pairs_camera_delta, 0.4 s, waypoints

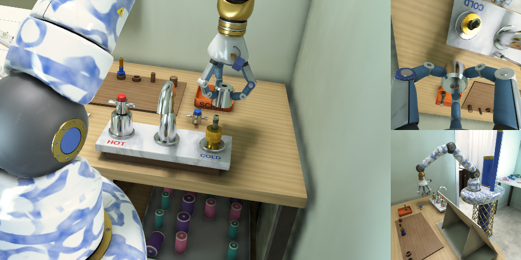R 61 -79 904, -10 85 51, -92 -27 27, 40, tips 0 -30 133, 23 13 132, -24 14 132. Base. Camera 1372, 10 -85 -52

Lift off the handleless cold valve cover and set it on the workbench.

position x=+2 y=+35 z=+77 rotation rx=+0.5 ry=+0.3 rz=-0.1 grip=-15 thumb thumb_x=+0 thumb_y=+7 thumb_z=-3 index index_x=-11 index_y=-6 index_z=-6 middle middle_x=+11 middle_y=-6 middle_z=-6 | base forward=+0 left=+0 turn_left=+0.0
